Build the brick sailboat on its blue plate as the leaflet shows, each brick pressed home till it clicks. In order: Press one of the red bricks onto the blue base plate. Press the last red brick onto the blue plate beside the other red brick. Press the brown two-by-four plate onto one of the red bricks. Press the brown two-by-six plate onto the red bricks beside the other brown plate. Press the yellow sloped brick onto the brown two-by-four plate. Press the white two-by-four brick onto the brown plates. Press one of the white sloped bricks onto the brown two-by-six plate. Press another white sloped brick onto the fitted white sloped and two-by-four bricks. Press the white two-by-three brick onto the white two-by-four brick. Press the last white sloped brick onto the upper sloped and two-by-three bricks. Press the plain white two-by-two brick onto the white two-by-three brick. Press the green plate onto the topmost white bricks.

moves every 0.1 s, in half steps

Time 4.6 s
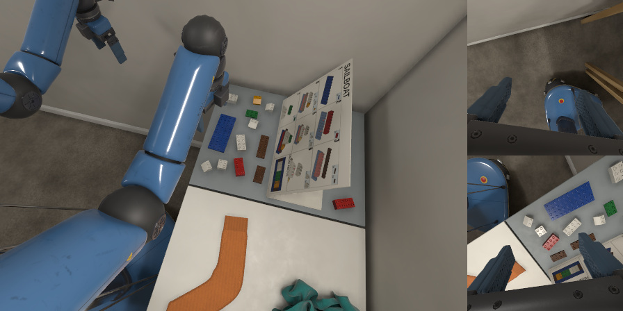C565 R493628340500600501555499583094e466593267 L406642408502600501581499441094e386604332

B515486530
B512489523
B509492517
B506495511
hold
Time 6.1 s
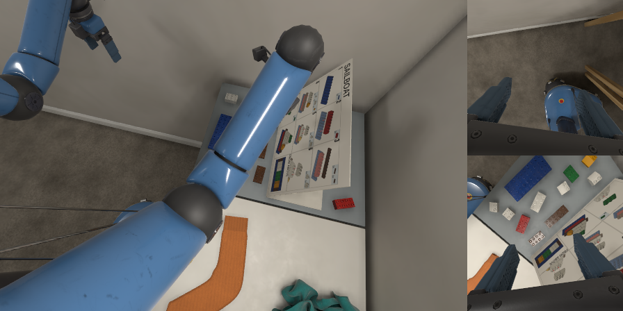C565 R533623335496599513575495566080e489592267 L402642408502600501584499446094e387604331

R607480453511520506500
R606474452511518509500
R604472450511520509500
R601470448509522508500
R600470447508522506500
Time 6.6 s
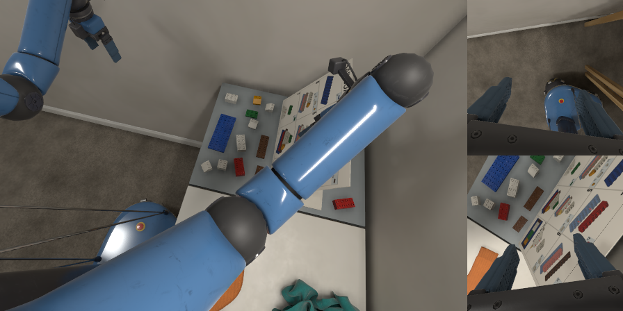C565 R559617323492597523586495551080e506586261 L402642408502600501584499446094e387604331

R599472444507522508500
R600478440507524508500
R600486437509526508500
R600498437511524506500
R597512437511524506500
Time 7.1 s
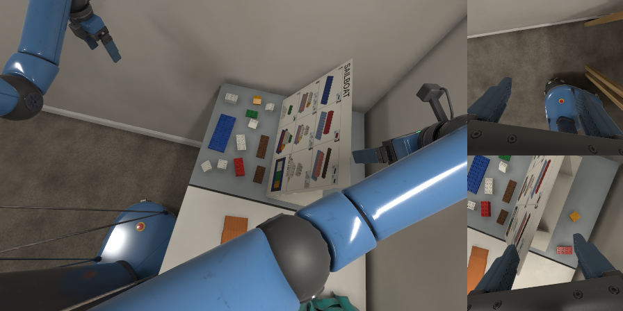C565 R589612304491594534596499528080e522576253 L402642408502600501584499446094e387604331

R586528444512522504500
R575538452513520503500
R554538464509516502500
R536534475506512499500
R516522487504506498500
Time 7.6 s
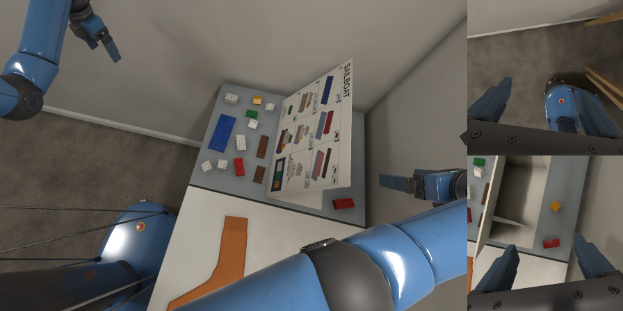C565 R605621293494590543599500513080e532567244 L402642408502600501584499446094e387604331

hold
hold
hold
R500502500
R500504500 L500504500
R500512500e502508501 L500512500e500510500
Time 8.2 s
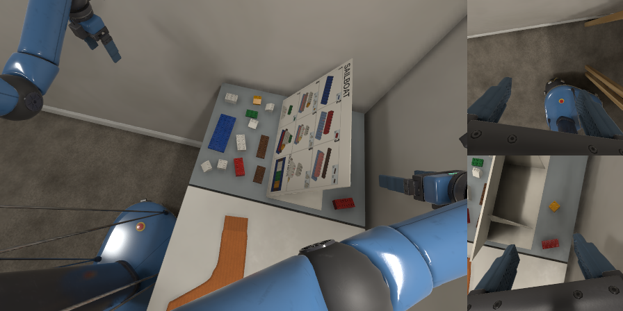C565 R605621293495590544599500513080e532567244 L402642408502600501584499446094e387604331

R500522500e502520501 L500522500e500522500
R500530500e502530501 L500532500e500532500
R500540500e500536500 L500540500e500538500
R500550500e500540500 L500548500e500542497
R500554500e500540500 L500554500e500542497
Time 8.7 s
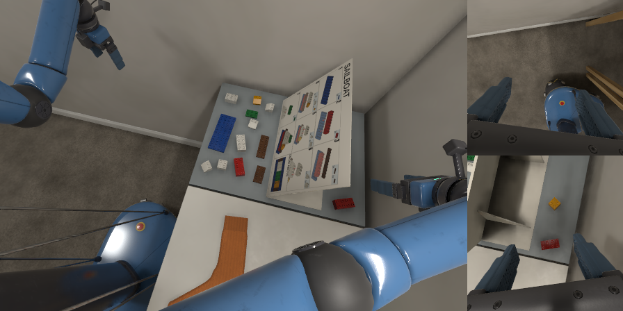C565 R605629293495590543599500513080e532576244 L402650408502600501584499446094e387613331

R500546500e500538500 L500548500e500540497
R500538500e500538500 L498538499e500538500
R500538500e500538500 L498536499e500540500
R498540499e500540500 L500542500e500540500
R500540500e500540500 L500540500e500540500
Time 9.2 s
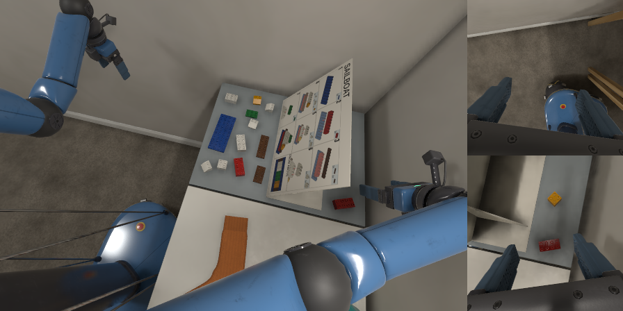C565 R605642293495590544599500513080e532586244 L402663408502600501584499446094e387624331

R500542500e500540500 L500540500e500540500
R500540500e500540500 L500540500e500540500
R500540500e500540500 L500542500e500540500
R500542500e500540500 L500544500e500540500
R498540499e500540500 L500542500e500540500
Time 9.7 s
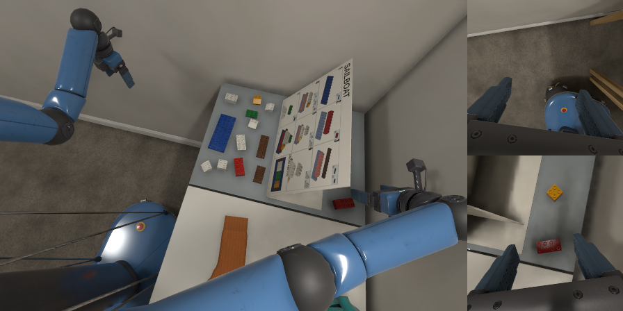C565 R605653293495590544599500513080e532597244 L402675408502600501584499446094e387635331

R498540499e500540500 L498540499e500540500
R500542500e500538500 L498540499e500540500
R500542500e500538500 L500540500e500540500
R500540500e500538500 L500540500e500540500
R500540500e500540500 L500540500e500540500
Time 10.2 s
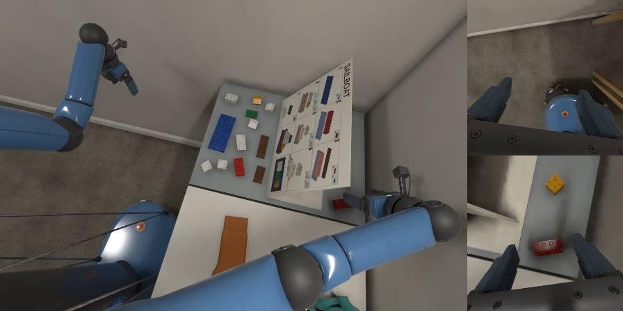C565 R605664293495590544599500513080e532608244 L402685408502600501584499446094e387646331

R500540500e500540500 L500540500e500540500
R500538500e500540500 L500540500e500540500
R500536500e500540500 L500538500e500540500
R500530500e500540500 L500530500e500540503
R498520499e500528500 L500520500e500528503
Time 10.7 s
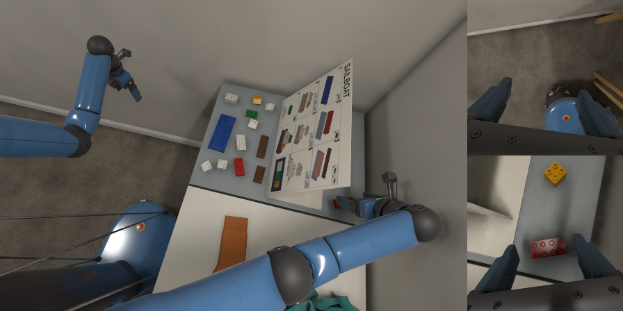C565 R605674293495590544599500513080e532620244 L402695408502600501584499446094e387657331

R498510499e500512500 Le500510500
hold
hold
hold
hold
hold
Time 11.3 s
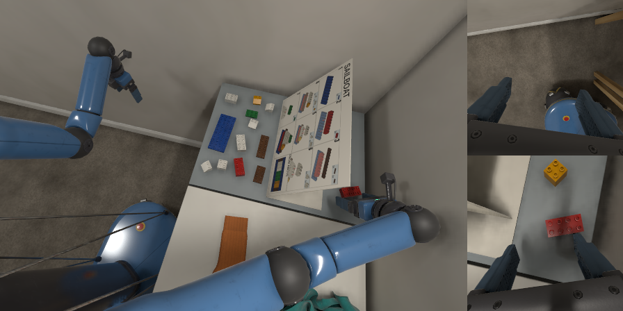C565 R605675293495590544599500513080e532621244 L402696408502600502584499446094e387658331

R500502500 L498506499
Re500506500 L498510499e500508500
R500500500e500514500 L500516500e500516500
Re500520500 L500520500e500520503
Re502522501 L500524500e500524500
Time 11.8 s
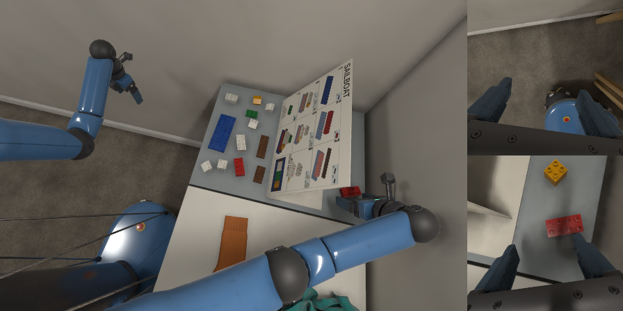C565 R605674293495590544599500513080e532624244 L402699408502600501584499446094e387661331

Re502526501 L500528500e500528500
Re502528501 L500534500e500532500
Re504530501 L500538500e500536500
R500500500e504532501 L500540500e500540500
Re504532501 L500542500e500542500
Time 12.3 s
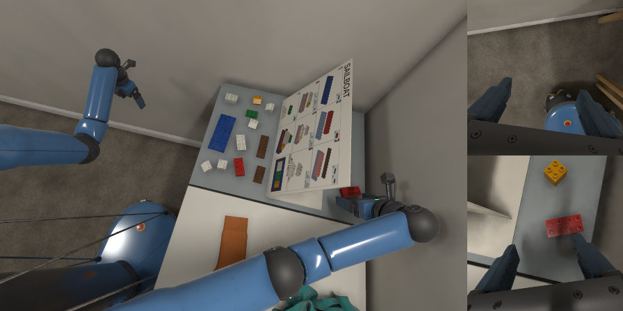C565 R605674293495590544599500513080e532632244 L402707408502600501584499446094e387670331

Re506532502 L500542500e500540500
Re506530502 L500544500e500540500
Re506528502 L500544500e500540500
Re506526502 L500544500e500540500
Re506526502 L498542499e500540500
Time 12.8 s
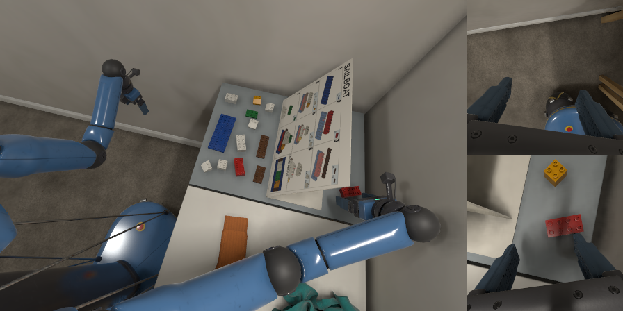C565 R605674293495590544599500513080e534640245 L402720408502600501584499446094e387681331

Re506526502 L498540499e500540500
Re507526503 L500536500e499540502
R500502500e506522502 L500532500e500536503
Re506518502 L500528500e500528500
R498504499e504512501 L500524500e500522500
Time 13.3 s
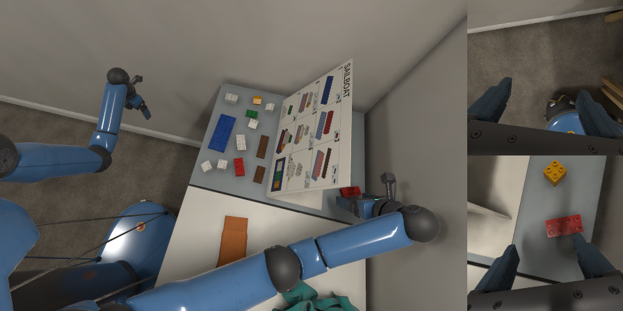C565 R605674293495590543599500513080e536647245 L402729408502600501584499446094e387691331

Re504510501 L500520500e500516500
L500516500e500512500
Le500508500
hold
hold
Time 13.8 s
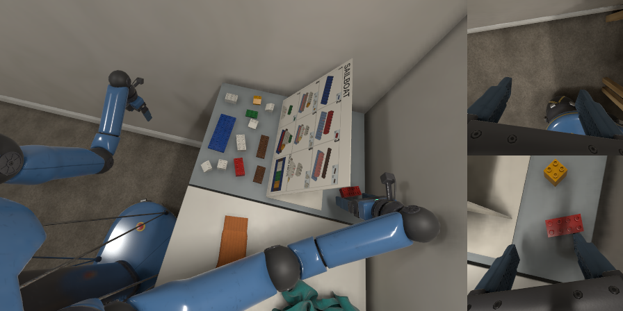C565 R605675293495590544599500513080e536649245 L402732408502600501584499446094e387694331

hold
R506504512496500499511
R514506524492500501500
R518510532488500498500
R519516534487500497500
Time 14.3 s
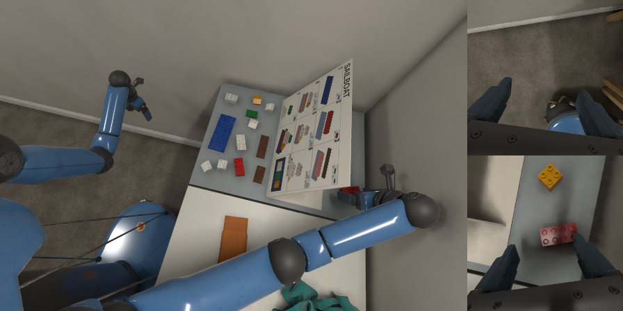C565 R608676299495593537599500513082e538642249 L402732408502600501584499446094e387694331

R517520529488500498500
R514522521493500499500
R508524512496500499500
R503524505
R502526501
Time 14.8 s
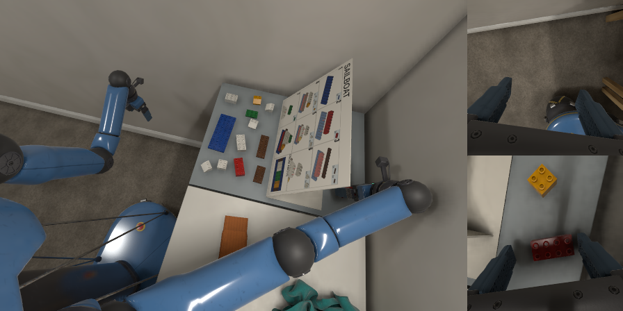C565 R611682303495595532599501513091e540631254 L402732408502600501584499446094e387694331

R500526500
R500522500
R500518500
R500510500
hold
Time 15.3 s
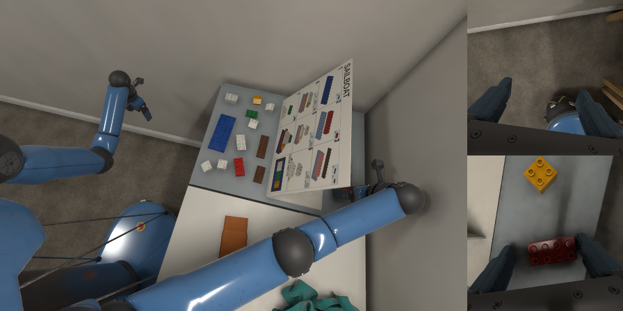C565 R611686303495594532599500513091e539632254 L402732408502600501584499446094e387694331

hold
R501502498500500500460
R501502498500500500460
R500502500500500500460
hold
R498502499500500500460
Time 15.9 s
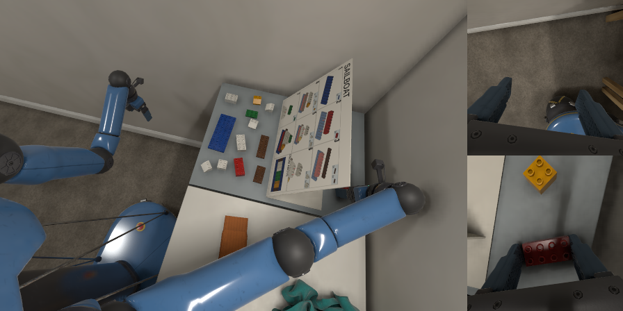C565 R611686303495595532599500513063e539632254 L402732408502600501584499446094e387694331

R498502499500500500460
R500502500500500500490
R500502500500500500490
R500502500500500500490
hold
hold
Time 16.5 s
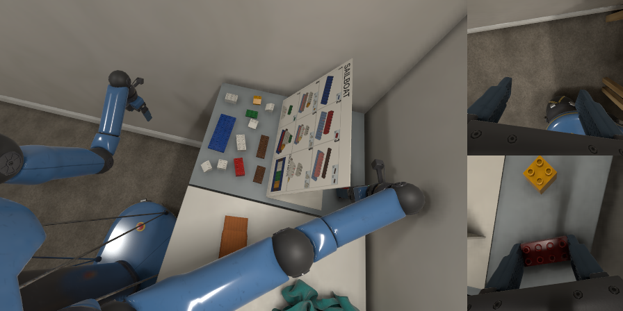C565 R611686303496595532599500513062e539632254 L402732408502600501584499446094e387694331

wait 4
R499504502
hold
hold
R500504500
hold
hold
R500500500 L500498500
R500492500e500484500 L500490500e500486500
R500480500e502472501 L500480500e500476500
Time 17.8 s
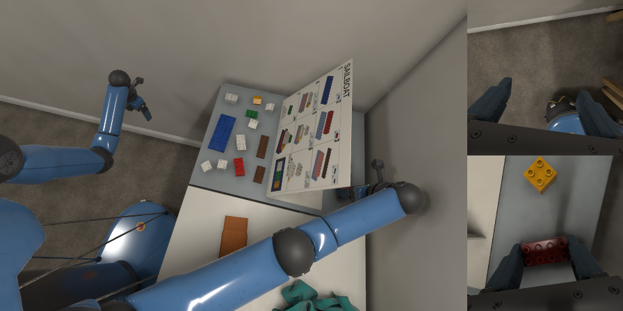C565 R611685303495595532599501513062e539631254 L402731408502600501584499446094e387693331

R500470500e500466500 L498474499e498468499
R498466499e500464500 L498468499e498464499
R500458500e500458500 L500458500e500458500
R500452500e500458500 L500450500e500458503
R500450500e500460500 L500450500e500458503
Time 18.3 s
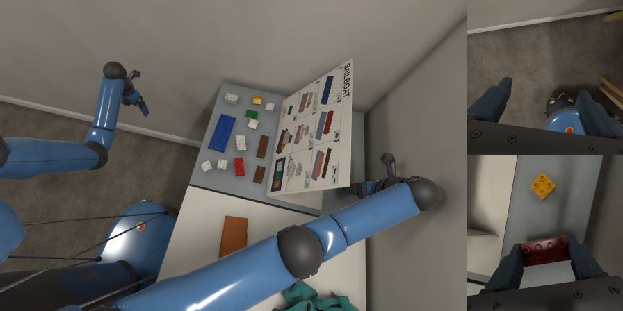C565 R611676303495595532599500513062e539620254 L402721408502600501584499446094e387683331

R498456499e500460500 L500458500e500460500
R498462499e500458500 L500464500e500460500
R500464500e500458500 L500464500e500460500
R500460500e500460500 L500462500e500460500
R500462500e500460500 L500462500e500460500
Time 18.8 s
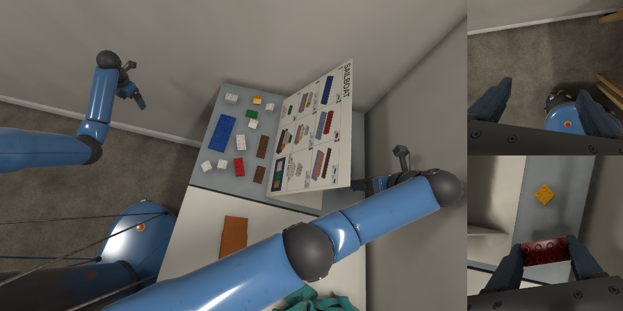C565 R611662303495595532599500513062e539609254 L402708408502600501584499446094e387672331

R498462499e500460500 L498460499e500460500
R498462499e500460500 L498462499e500460500
R500460500e500458500 L500462500e500460500
R500462500e500458500 L500462500e500460500
R500462500e500460500 L500464500e500460500
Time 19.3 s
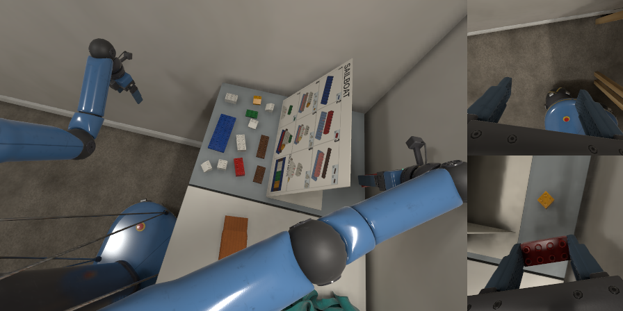C565 R611651303495595532599500513062e540598254 L402696408502600501584499446094e387660331

R498462499e500460500 L500462500e500460500
R498462499e500460500 L500462500e500458500
R500460500e500458500 L500460500e500458500
R500460500e500458500 L498460499e500460500
R500462500e500458500 L498462499e500460500
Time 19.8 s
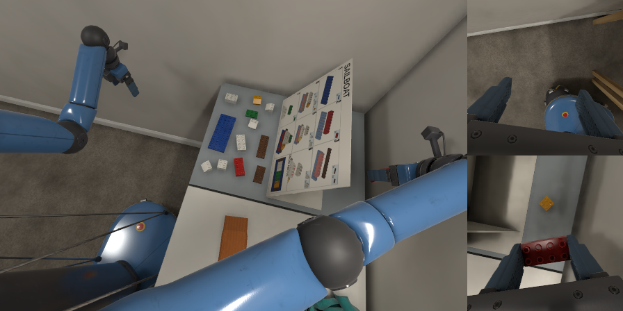C565 R611640303495595532599500513062e539586254 L402685408502600501584499446094e387649331

R500460500e500458500 L500460500e500460500
R500462500e500460500 L500464500e500460500
R498462499e500460500 L500462500e500460500
R498460499e500460500 L500460500e500458500
R500458500e500458500 L500458500e500458500
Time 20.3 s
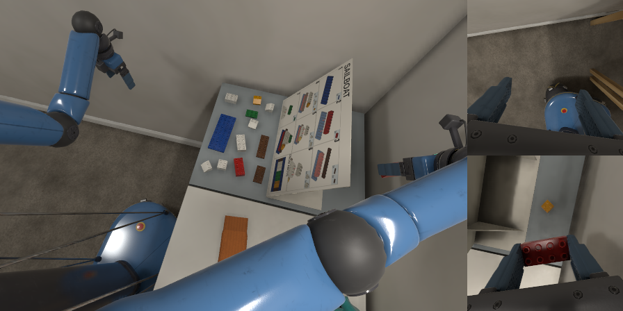C565 R611628303495595532599500513062e539575254 L402674408502600501584499446094e387638331

R500460500e500458500 L500460500e500460500
R500464500e500460500 L498464499e500460500
R498466499e500460500 L500466500e500460500
R498468499e500460500 L500470500e500460497
R500474500e500462500 L500476500e500464497
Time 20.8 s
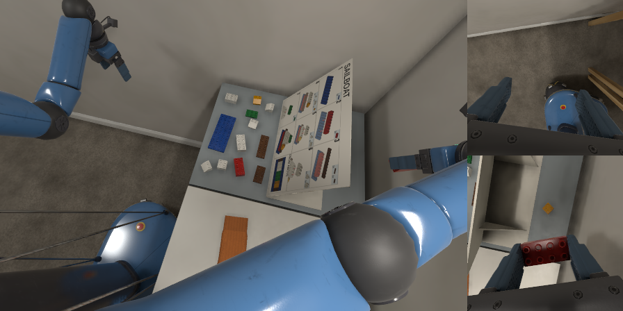C565 R611619303495595532599501513062e539564254 L402664408502600501584499446094e387626331

R500484500e500474500 L498484499e500476497
R500492500 L498492499
hold
hold
hold
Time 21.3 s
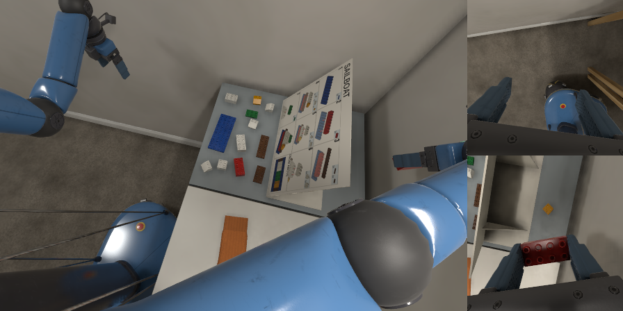C565 R611616303495595532599500513062e539561254 L402661408502600501584499446094e387623331

L500500500
hold
R486494514500496500500
R463484540500488503500
R437476562501480506500
R416470579501474506500
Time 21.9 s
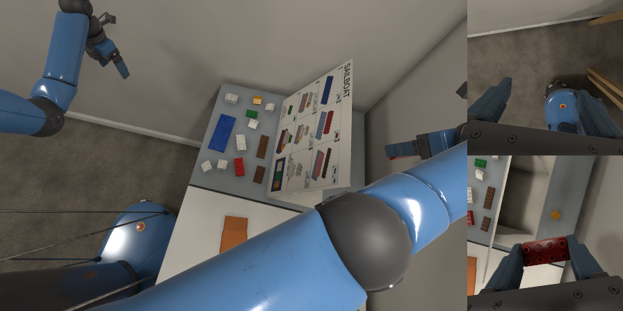C565 R604612311491594532598502521062e537564258 L402661408502600502584499446094e387623331

R402476583499470504500
R395484580499470504500
R391500574500470503500
R394520568499468502500
R396542562500468500500
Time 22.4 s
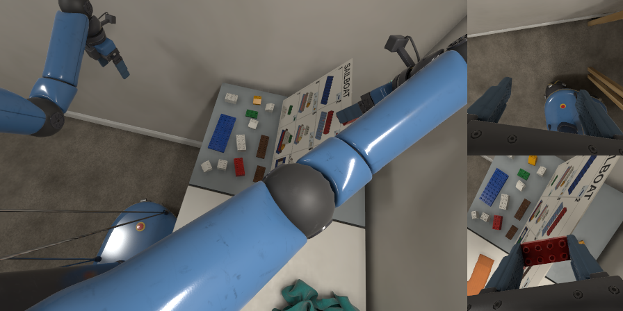C565 R575610333480594527587504548062e525575271 L402661408502600501584499446094e387623331

R401562556501472498500
R405578547501472496500
R411586536501474496500
R412592527500474497500
R411594521500474497500
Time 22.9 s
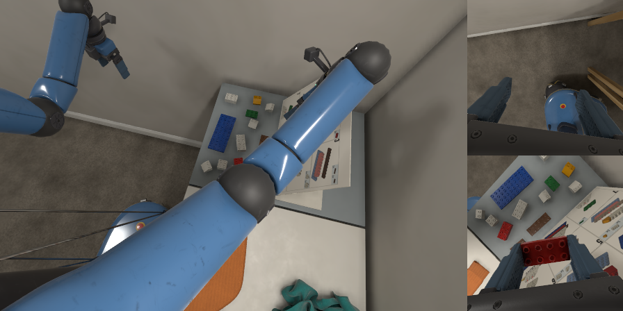C565 R550631345477595521572502570062e509591275 L402661408502600501584499446094e387623331

R409592517498472499500
R408590516497472500500
R404588517500474500500
R401586518502474501500
R401584515503474503500
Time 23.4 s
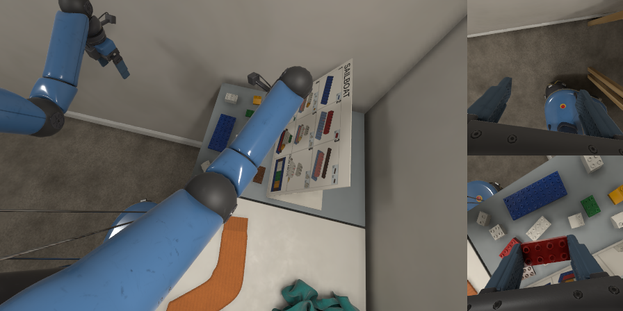C565 R523656350473595514551502586062e495601276 L402661408502600501584499446094e387623331

R401584515503474503500
R406582511502476501500
R414580508503480500500
R433570503503484500500
R457558499503490500500
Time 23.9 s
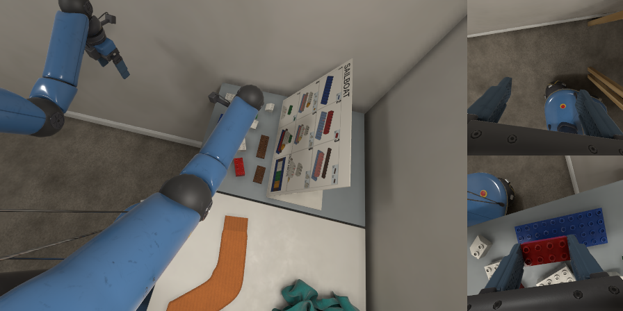C565 R499677353469595509532501595062e484606277 L402661408502600501584499446094e387623331

R480536499
R494516498500498500500
hold
hold
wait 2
R500506500
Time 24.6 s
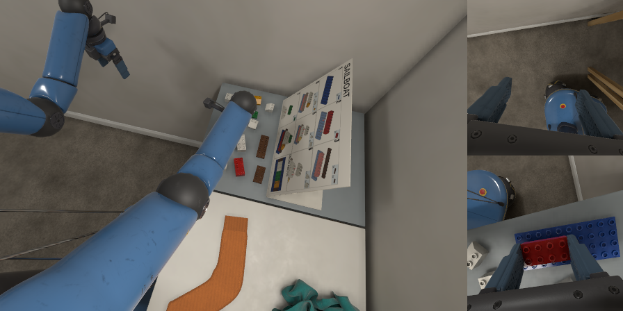C565 R497682353469595509530500595062e483606277 L402661408502600501584499446094e387623331

R500510500502500501500
R500510500
R501508498
R501510498
R500514497
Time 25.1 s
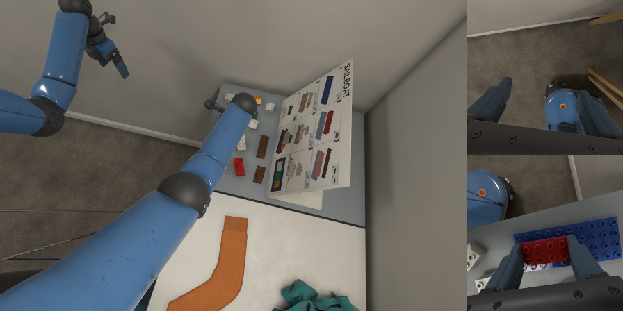C565 R497683353469594510530500595062e483605278 L402661408502600502584499446094e387623331

R498524496500500497500
R497532495
R496540492
R496548492
hold
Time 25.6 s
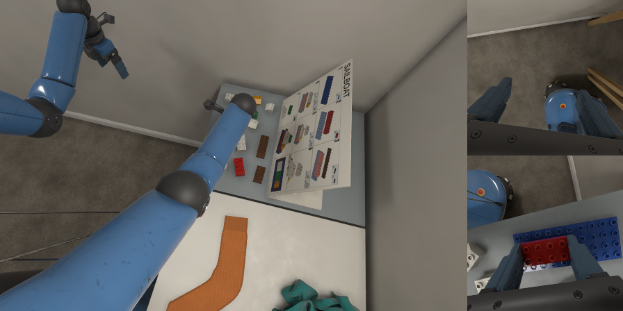C565 R497684353469595510530499595063e484604279 L401660407502600502584499446094e387623331

hold
hold
hold
R498520496500500500500
R500506500503500500500
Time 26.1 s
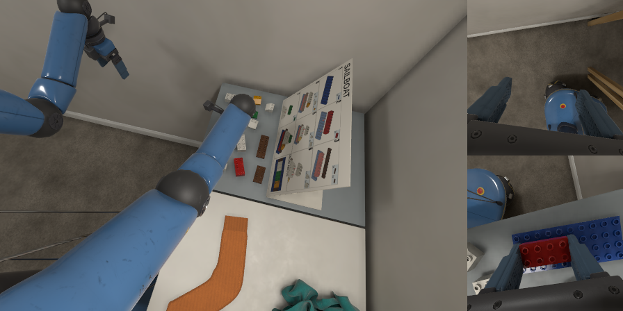C565 R497685353470595510530500595063e483605278 L401661408502600502584499446094e387623331

R499500502
R499496502
hold
hold
hold
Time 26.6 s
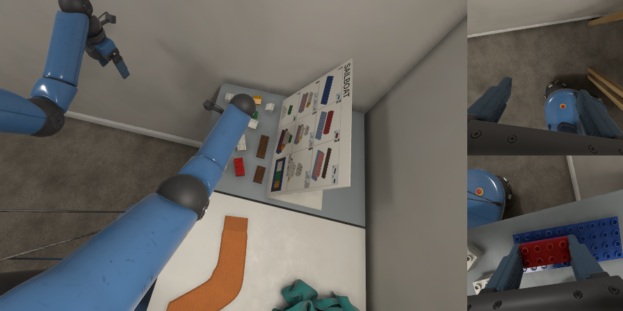C565 R497684353470595511530498595063e483606277 L402661408502600502584499446094e387623331

hold
hold
R503504500498500499500
R503504500
R502504501498500499500
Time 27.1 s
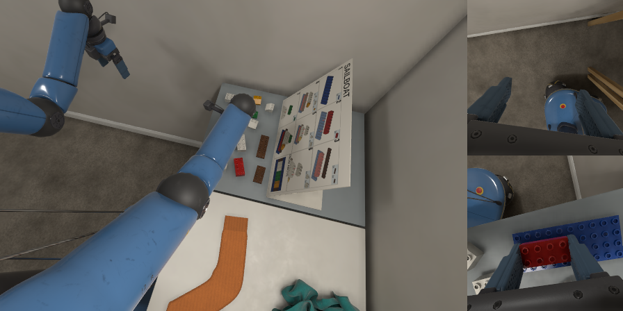C565 R497684353470595510530499595063e483606277 L402661408502600501584499446094e387623331

R500506500
R498510499
R498514499
R498522496500500500500
R497532495
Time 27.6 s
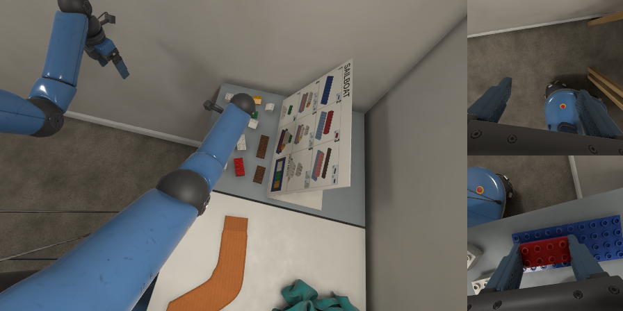C565 R497685353471595509530500595063e484604279 L401661408502600502584499446094e387623331

R497540495
R496546492
R496548492
hold
hold
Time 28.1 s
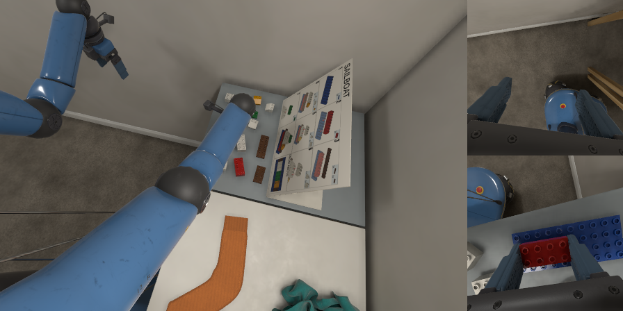C565 R497685353471595509530500595063e484603280 L401661407502600502584499446094e387623331

R498526496
R500508500500500500510
R500504500500500500505
hold
hold
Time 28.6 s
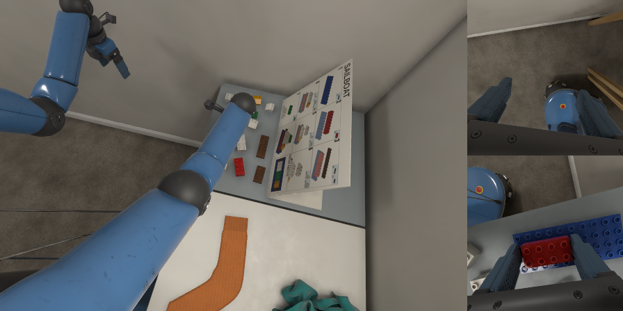C565 R498685353471595509530500595071e483605278 L402661408502600501584499446094e387623331

R497504497
hold
R500502500500500500508
R500496500
R499486502
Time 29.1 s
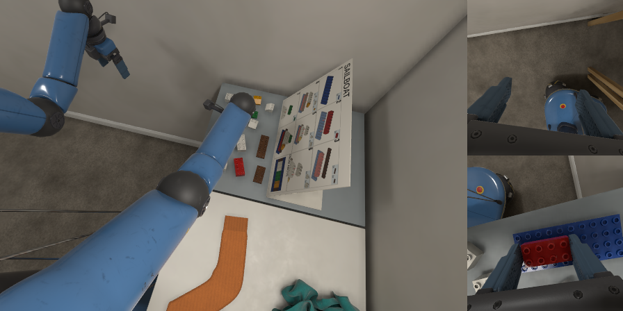C565 R497684353471595509530500595068e483605278 L402661408502600501584499446094e387623331

R492472504500500503500
R485464506502500504500
R489476504
hold
R498502499
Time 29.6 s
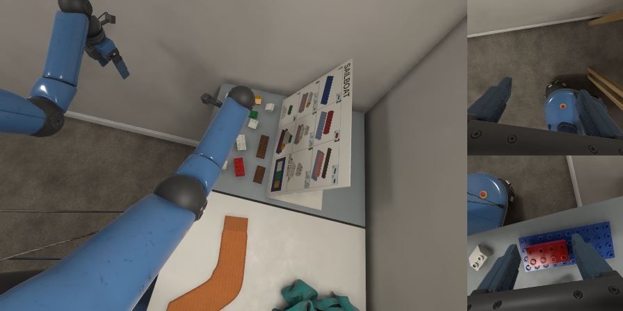C565 R495678354469595510530500595076e482607276 L402661408502600501584499446094e387623331

R500502500500500500460
R500502500500500500460
R500502500500500500460
hold
hold
R501502498500500500460
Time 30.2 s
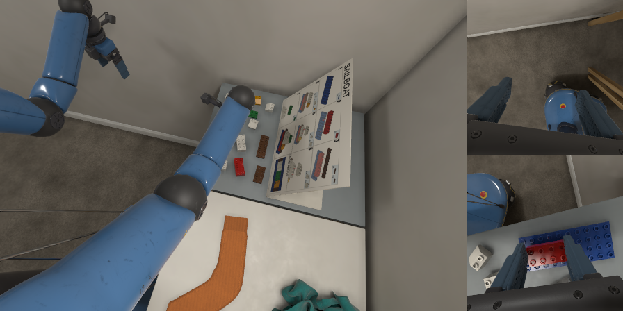C565 R495678354469595510530500595046e482607276 L402661408502600501584499446094e387623331

R501502498500500500460
R498502499500500500464
hold
hold
hold
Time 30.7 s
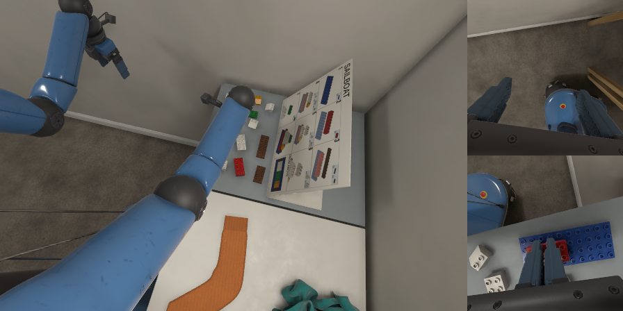C565 R495678354469595510530500595000e482607276 L402661408502600501584499446094e387623331

hold
R500504500
R500508500
R500512500
R500514500
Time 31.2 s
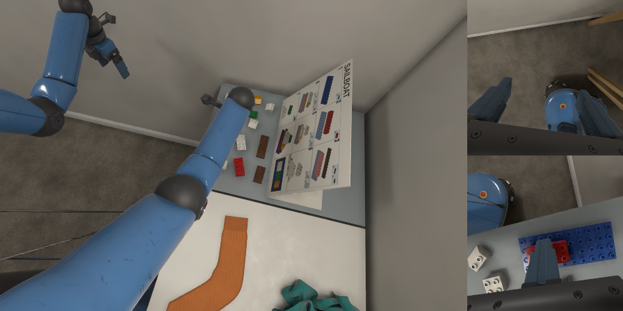C565 R495679354469595510530500595000e482607277 L402661408502600501584499446094e387623331

R501516498
R498524496
R498534493
R499544492
R498552490
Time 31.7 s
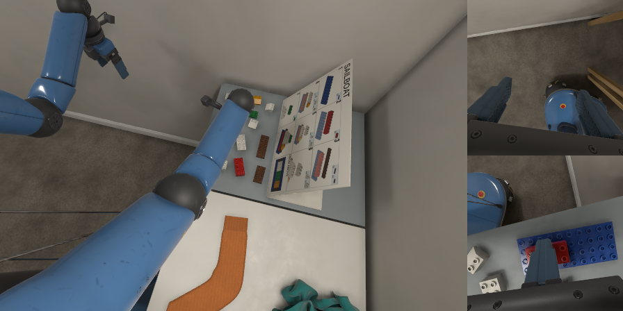C565 R495680354469595511530499595000e482606278 L401661407502600502584499446094e387623331

R495552491
hold
hold
hold
R498528496
